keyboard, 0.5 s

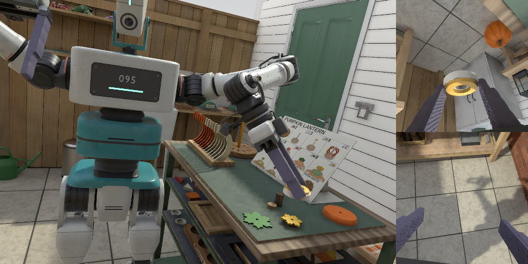R -364 59 492, 5 87 -50, -99 0 -11, 128. L 266 230 576, 63 74 -24, 36 0 93, 56. Base. Camera 459, 4 24 97, 99 -16 0

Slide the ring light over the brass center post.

L> x10 B -64 0 0.0
